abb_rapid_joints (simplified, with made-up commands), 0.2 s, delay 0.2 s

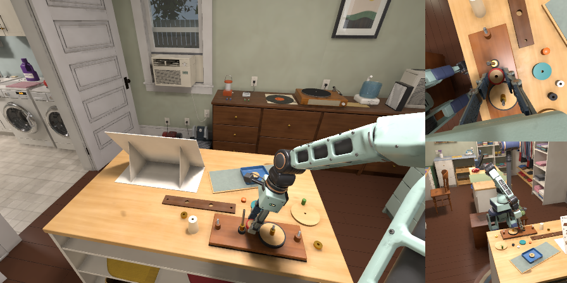R joints 59 37 56 119 -23 40 -69, 445 -30 85, 4 25 -97, 98 -21 -1, 41. Torso joints 385. Base. Camera 10 131 684, 85 -4 -52, -4 -100 0
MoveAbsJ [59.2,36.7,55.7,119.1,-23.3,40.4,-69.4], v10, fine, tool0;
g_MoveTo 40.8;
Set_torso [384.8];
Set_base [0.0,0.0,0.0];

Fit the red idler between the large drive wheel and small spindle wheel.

MoveAbsJ [58.4,37.3,54.6,119.3,-24.1,39.2,-69.0], v30, fine, tool0;
g_MoveTo 30.2;
